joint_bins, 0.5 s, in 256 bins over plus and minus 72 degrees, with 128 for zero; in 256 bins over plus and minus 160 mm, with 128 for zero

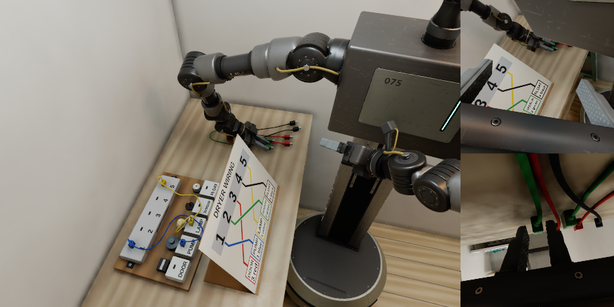R joints 10 75 -117 90 3 37 163, -58 -419 23, -23 77 -60, -96 -28 0, 24. L joints 104 2 -118 132 0 -1 -138, 188 -127 387, -52 -69 -50, -40 72 -57, 110. Torso joints 933. Base. Camera 806 -136 1058, -57 -30 -77, -40 91 -6

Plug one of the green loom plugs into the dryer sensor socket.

127 127 128 127 129 128 128 0 128 128 128 128 128 128 128 255 128 128 128 128
